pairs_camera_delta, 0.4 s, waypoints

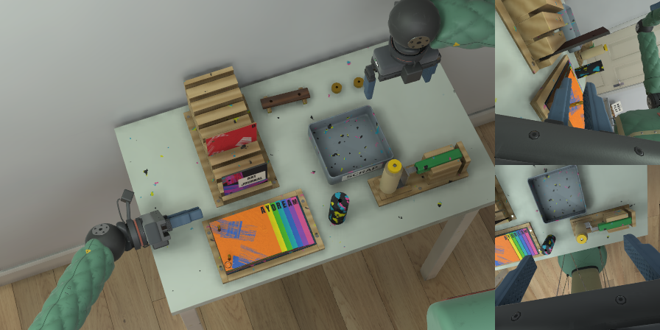R 293 -159 1535, 4 41 91, 95 -29 9, 110. L -115 108 1752, 93 -30 19, 24 13 -96, 16. Base. Camera 1708, -4 -41 -91

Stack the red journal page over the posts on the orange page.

R: position x=+0 y=+0 z=+0 rotation rx=+0.0 ry=-0.1 rz=+0.0 | L: position x=-8 y=-57 z=+12 rotation rx=+24.3 ry=-5.7 rz=+3.7 | base forward=+0 left=+0 turn_left=+0.0
